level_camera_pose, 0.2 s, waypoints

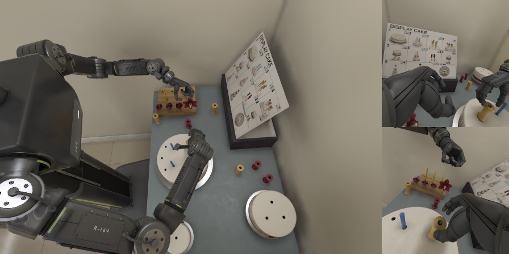R -60 763 327, -33 94 8, 21 0 98, 44, tips 12 11 105, 20 68 106, 5 67 105, -8 33 55, -18 33 49. L -74 693 497, 17 62 -77, -98 5 -18, 14, tips 14 -21 90, 14 -58 92, 6 -37 62, -8 -34 55, -18 -33 50. Base. Camera 953, -6 89 46, 100 7 0
R485691332467594508521500598044t500500500i500500500m500500500r500500500l500500500 L481673374517562423402505482014t500500500i500500500m500500500r500500500l500500500 B500500500

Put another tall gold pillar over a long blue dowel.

R481684337465593511527499596044r500501501 L482673374517562423402506482014
